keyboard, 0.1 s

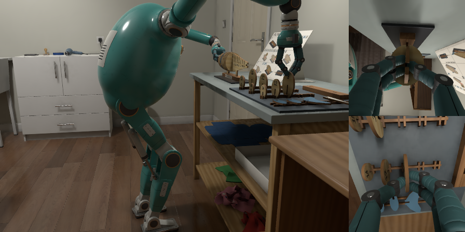R 419 111 1105, 8 100 2, 99 -8 15, 3, tips 0 -10 146, 12 10 147, -12 10 147. L 298 113 1896, 13 47 -88, 99 -1 14, 0, tips 0 9 145, 12 -8 146, -12 -8 146. Base. Camera 1017, 0 24 97, 100 1 0

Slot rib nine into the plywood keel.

R> r5 x3 thumb 0 5 -3 index 0 -4 -2 middle 0 -4 -2
